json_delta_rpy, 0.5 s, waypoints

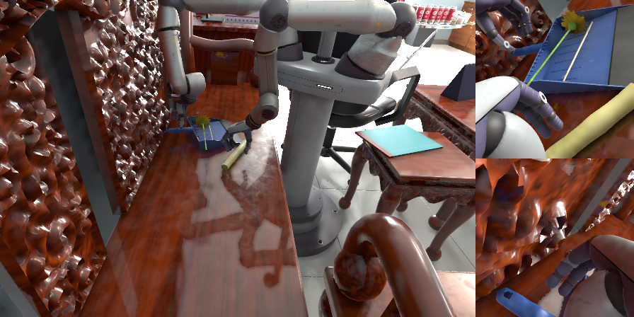R 284 -486 93, 12 -9 -99, -55 -83 1, 52, tips 16 17 137, 26 85 138, 5 86 138, -15 86 134. L 250 -181 57, 0 1 -100, -12 99 1, 50, tips 17 -18 137, 26 -85 138, 6 -85 138, -15 -86 134. Camera 1071 358 679, -69 -45 -57, -58 82 5

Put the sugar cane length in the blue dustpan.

{"right": {"position": {"x": -0.1, "y": -0.1, "z": 0.2}, "rotation": {"roll": -0.1, "pitch": 0.0, "yaw": 0.2}, "thumb": {"thumb_x": 0.0, "thumb_y": -0.1, "thumb_z": 0.0}, "index": {"index_x": 0.0, "index_y": -0.1, "index_z": -0.7}, "middle": {"middle_x": 0.0, "middle_y": 0.1, "middle_z": -0.3}, "ring": {"ring_x": -0.3, "ring_y": -0.2, "ring_z": 0.0}}, "left": {"position": {"x": -12.5, "y": -11.6, "z": -5.1}, "rotation": {"roll": -0.3, "pitch": 0.0, "yaw": 0.1}, "thumb": {"thumb_x": 0.0, "thumb_y": 0.1, "thumb_z": 0.0}, "index": {"index_x": 0.2, "index_y": 0.7, "index_z": 0.0}, "middle": {"middle_x": 0.0, "middle_y": 0.1, "middle_z": 0.0}, "ring": {"ring_x": -0.1, "ring_y": 0.2, "ring_z": 0.0}}}
